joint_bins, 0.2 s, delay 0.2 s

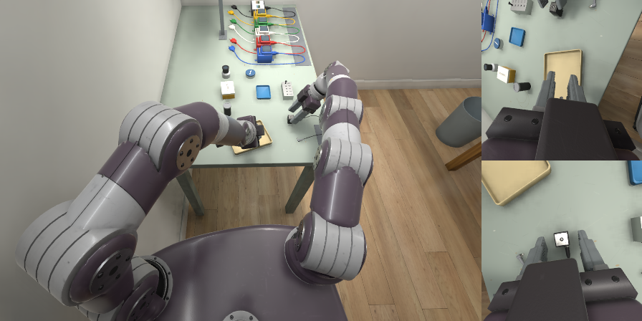R joints 26 74 14 25 -153 -77 66, 595 -345 45, 8 45 -89, 98 -19 -1, 54. L joints -40 15 53 75 16 -5 -74, 478 -157 122, 53 -41 -74, -82 0 -58, 24. Torso joints 600. Camera 10 -15 740, 51 -9 -86, -19 -98 0

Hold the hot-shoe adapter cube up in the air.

128 130 127 127 128 128 128 146 128 128 128 128 128 128 128 65 128
